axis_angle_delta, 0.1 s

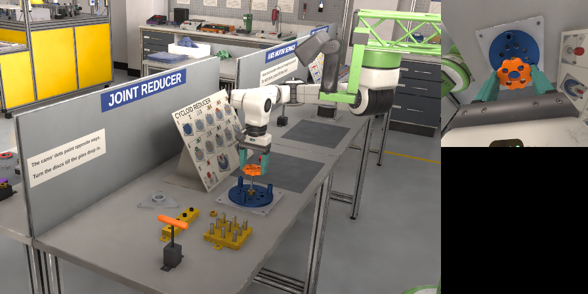R 660 75 963, 0 0 -100, 99 -17 0, 65. Base. Camera 364 1418 1570, 27 -89 -36, -95 -31 4

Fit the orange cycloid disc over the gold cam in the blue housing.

position: 0.0 0.0 -0.7; gripper: 5.5
base: 0.0 0.0 0.0
